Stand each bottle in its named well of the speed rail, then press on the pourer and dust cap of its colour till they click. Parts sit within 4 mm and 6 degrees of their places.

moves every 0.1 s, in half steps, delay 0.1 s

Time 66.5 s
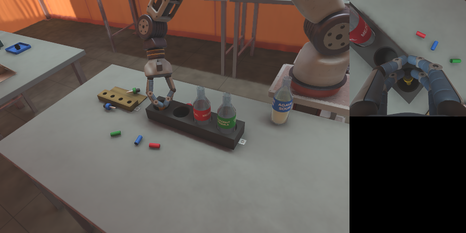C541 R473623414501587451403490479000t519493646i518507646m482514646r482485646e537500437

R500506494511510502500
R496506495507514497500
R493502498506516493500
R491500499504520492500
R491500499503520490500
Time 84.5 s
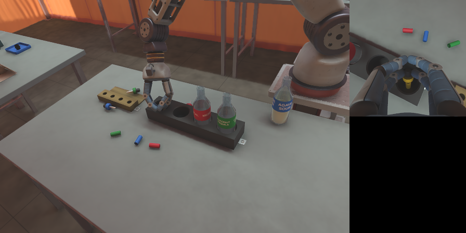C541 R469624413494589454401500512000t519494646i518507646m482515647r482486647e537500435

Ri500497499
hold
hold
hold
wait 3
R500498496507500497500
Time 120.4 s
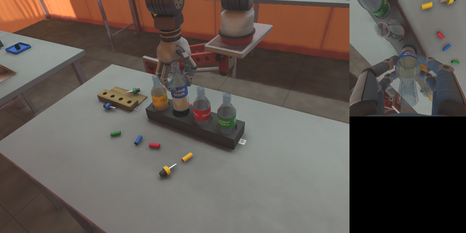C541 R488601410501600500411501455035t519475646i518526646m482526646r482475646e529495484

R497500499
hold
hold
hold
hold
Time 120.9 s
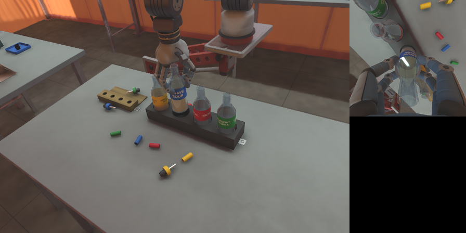C541 R488602410500600500411500455035t519475646i518526646m482526646r482475646e528496483

hold
hold
hold
R500500500
Ri501457477m501457478r501542478
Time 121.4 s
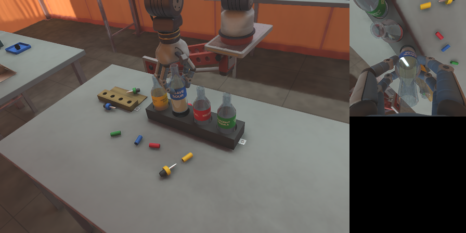C541 R488602410500600500411500455035t519475646i518526646m482526646r482475646e528496483

Ri501457477m501457478r501542478
Ri501457477m501457478r501542478
Ri501457477m501457478r501542478
Ri501457477m501457478r501542478
R502504499i501457477m501457478r501542478
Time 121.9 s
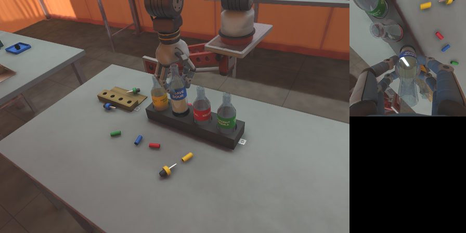C541 R488602410500600500411500455035t519475646i518526646m482526646r482475646e528496483

R502512499498498501500i501457477m501457478r501542478
R502522499i501457477m501457478r501542478
R501530502i501457477m501457478r501542478
R500538500i501457477m501457478r501542478
R500542500i501457477m501457478r501542478
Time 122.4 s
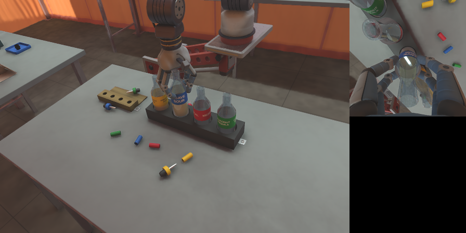C541 R488608410500600499411500454035t519475646i518526646m482526646r482475646e527497482

R500538500i501457477m502457478r502542478
R501528502i502457477m502457478r502542478
R501516502i502457477m502457478r502542478
R500508500i502457477m502457478r502542478
Ri502457477m502457478r502542478
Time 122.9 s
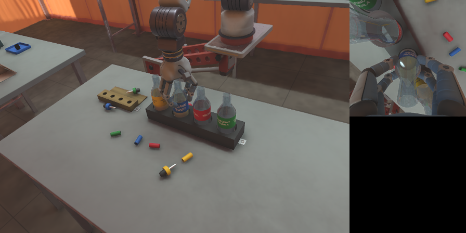C541 R488616410500600499411500454035t519475646i518526646m482526646r482475646e526500479

Ri502457477m502457478r502542478
Ri502457477m502457478r502542478
Ri502457477m502457478r502542478
R500500500t499524490i501465484m501466485r501533485
Rt500508498i501487497m501487497r501512497
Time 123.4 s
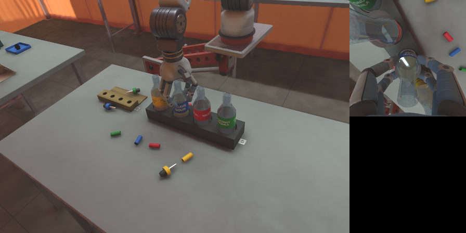C541 R488616410500600499411500454035t519475646i518526646m482526646r482475646e525500479

Rt500499500i500500501m500500501r500500501
Ri500501500m500501500r500499500
R500502500
Rt500500499i500500499m500500499r500500499
Rt500498500i500502500m500502500r500498500
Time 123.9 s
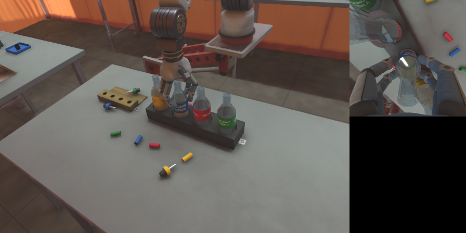C541 R488616410500600499411499454040t519472646i518529646m482529646r482472646e525500478

Rt499493500i500506500m500506500r500493500
Rt499487500i500512500m500512500r500488500
Rt499490500m500510500
Rt500495501i500506501m500506501r500494501
hold
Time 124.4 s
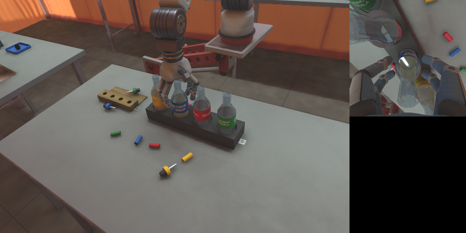C541 R488616410500600499411500454062t518461646i518539646m482539646r482461646e525500478

hold
Ri500499500r500501500
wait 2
R500486500
R500466500
R499440498
R500420500
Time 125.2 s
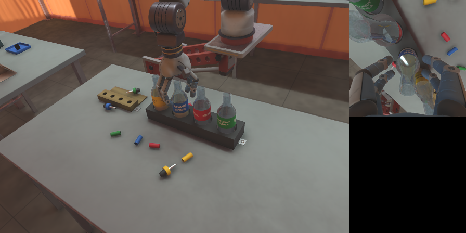C541 R488609410500600499411499454062t519461647i518539647m482540647r482461647e527498481

R504410509500504500500
R505416519500508500500t500502500i500498500m500498500r500502500
R512442538498516501500t500505500i500495500m500495500r500505500
R520472554496526500500t500508500i500491500m500491500r500509500
R525504566496532500500t500510500i500489500m500489500r500511500
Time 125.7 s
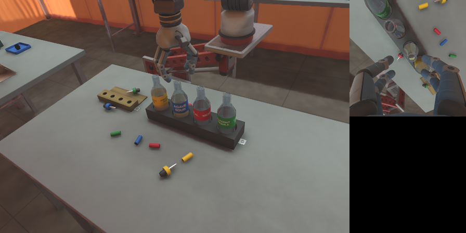C541 R490592416499600497407498462057t519464647i518537647m482537647r482463647e531491490

R525530567496536500500t500511500i500488500m500488500r500512500
R523554562495538498500t500512500i500488500m500488500r500512500
R518568553493538498500t500504499i500494499m500493499r500506499
R513578540494538500500t500515495i500479493m500478492r500521493
R511582530494538500500t500502500i500498500m500498500r500502500
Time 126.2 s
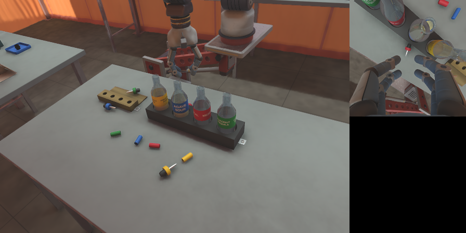C541 R496604431499600492400498495028t519478646i518522646m482522647r482478646e535484500

R509582518495536498500t500505499i500492498m500492498r500508498
R505572513496530500500t500513495i500481492m500482492r500518492
R503554507496522500500t500498502i500504502m500504502r500496502
R501536504496516500500t500494503
R501518502
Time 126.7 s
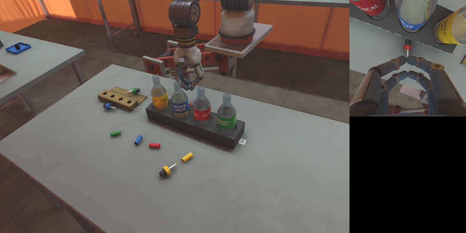C541 R497622435497599488403500523005t519488645i518508643m482510644r482490643e531488495

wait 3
Ri500501500r500499500
hold
hold
R499520498
R498540494502502499500
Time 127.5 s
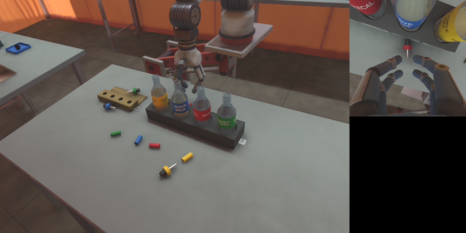C541 R497625435497599487403500525022t519481647i518519647m482519647r482481647e530489493

R497558493
R498564494
R500550496
R501528497
R499510498
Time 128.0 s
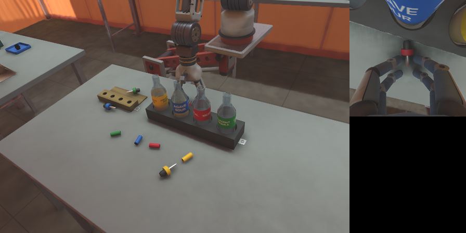C541 R497638434497599488403500525022t519481647i518519647m482519647r482481647e525496484

hold
Rm500501500
Rt500503500i500498500m500498500r500502500
Rt500506500i500494500m500495500r500505500
hold
Rt500506500i500494500m500495500r500505500
Rt500506500i500494500m500495500r500505500
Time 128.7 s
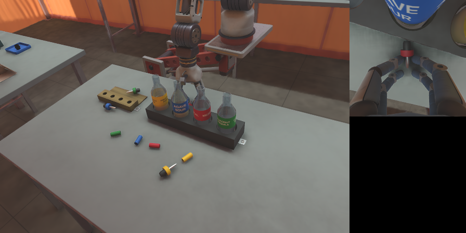C541 R497638434497599488403500525014t519486647i518515647m482515647r482484647e525496484

Rt500506500i500494500m500495500r500505500
Rt500506500i500494500m500495500r500505500
Rt500501499i500499499m500495500r500505500
Rm500495500r500505500
Rm500495500r500505500
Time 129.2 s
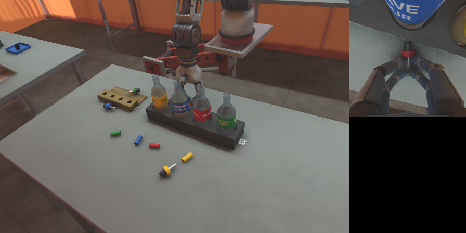C541 R497638434497599488403500525005t519491648i518512648m482509647r482491647e525496484

Rt500509496i500487495m500493496r500507496
Rt500521490i500470485m500476486r500524486
Rt500530481i500458471m500463471r500537471
Rt500532479i500456467m500461468r500539469
Ri500456467
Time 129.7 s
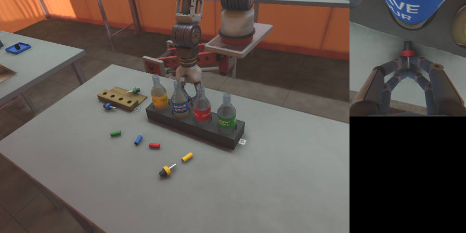C541 R497638434497599488403500525001t519493646i518510647m482504645r482495645e525497484

R501492502m500462470
R501482502
R501470504
R501464504
R501468504
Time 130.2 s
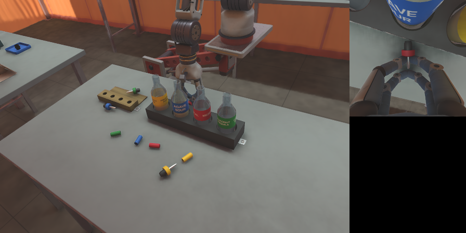C541 R497634434497599488403500525001t519493646i518510647m482504645r482495645e527493488

R501476502
hold
R500496500
hold
hold
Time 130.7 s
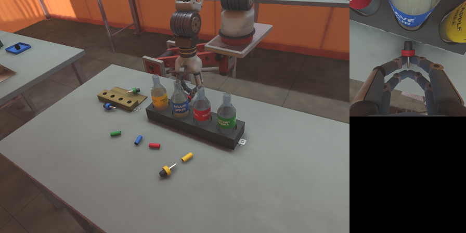C541 R497630435497599488403500525001t519493646i518510647m482504645r482495645e528492490

R499496498499496503500
R500494496496490506500
R504488492492482507500
R505484490489476511500
R505480490488472513500
R504478488487470516500
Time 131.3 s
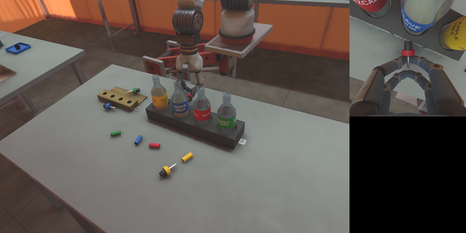C541 R498627433493598483401495514001t519493646i518510647m482504645r482495645e530490492

R504476488487470516500
R504476488489470517500
R504478488490470519500
R504476488491468521500
R504476488491470521500
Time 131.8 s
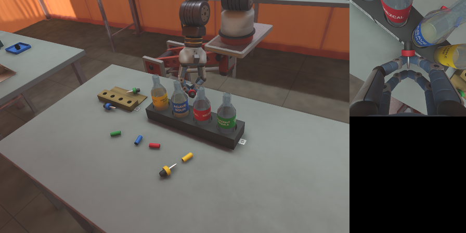C541 R498621429485594469403480487001t519493646i518510647m482504645r482495645e535486497

R504478488491472521500
R504484492494480517500
R502490495496486512500
R502492495498490507500
R502492495498492507500
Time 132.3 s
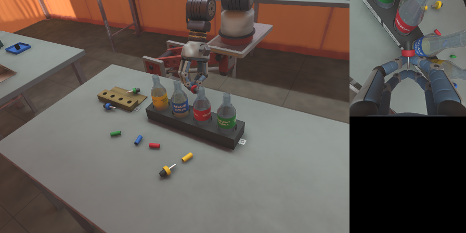C541 R499616426478588458413463468001t519493646i518510647m482504645r482495645e538484501

R501494497500494504500
hold
R502500499500500500500
hold
hold
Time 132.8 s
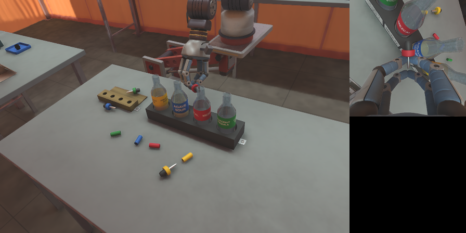C541 R499615426477587457415461465001t519493646i518510647m482504645r482495645e539483501

R502496499496500501500
R505490496491498505500
R510480492485496510500
R514472491478492517500
R514468491478488521500
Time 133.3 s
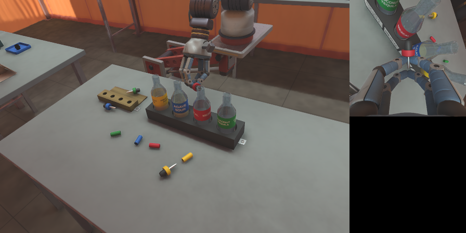C541 R500613425475584451417456466001t519493646i518510647m482504645r482495645e540482503

R514468491483484523500
R515468488489480528500
R513470489492476531500
R510474488497476531500
R510472488499476530500
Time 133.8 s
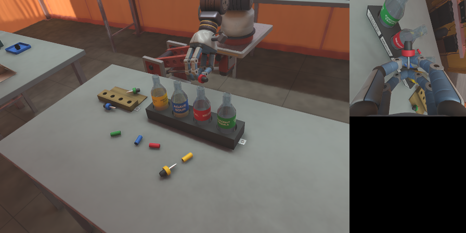C541 R504604422467569436436433462001t519493646i518510647m482504645r482495645e545480507

R510474488501478532500
R508476488501480532500
R510478486504480533500
R508476486504480533500
R508478486504480533500
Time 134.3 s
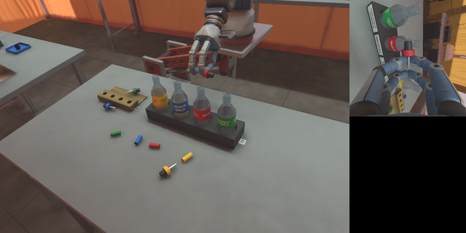C541 R506597418461559429467419451001t519493646i518510647m482504645r482495645e548479508

R506478487504482533500
R506480487504484535500
R506480487504484535500
R505482485507484536500
R503482486507486536500
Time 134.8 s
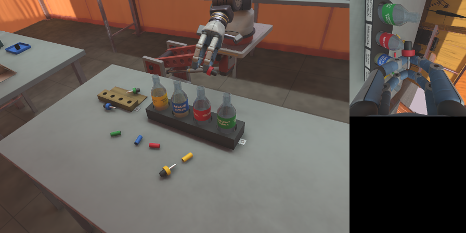C541 R508591414457549424501416445001t519493646i518510647m482504645r482495645e549479508

R503484486509488535500
R503484486509488535500
R503486484509490535500
R501486485509490535500
R501486485510492537500
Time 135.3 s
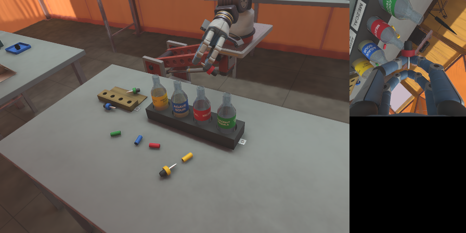C541 R509586411451540422534427441001t519493646i518510647m482504645r482495645e551480505

R501486485511492536500t499530480i500455466
R500490483513494536500
R498490484513494536500
R498492484513494536500
R496490484513496536500
